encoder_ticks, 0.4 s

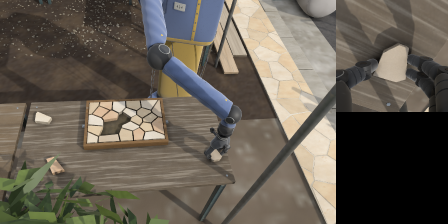R joints 85 -10 -110 61 -70 4 38, 786 269 32, 0 1 -100, -58 81 1, 54, tips 0 -38 176, 15 38 178, -15 39 178. Torso joints 770. Base. Camera 1591 -15 1369, -62 -1 -79, -12 99 9
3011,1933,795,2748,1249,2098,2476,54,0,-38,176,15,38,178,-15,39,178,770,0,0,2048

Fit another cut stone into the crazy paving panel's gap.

3043,1993,813,2845,1237,2097,2491,39,0,-19,171,15,22,175,-15,22,175,771,0,0,2048
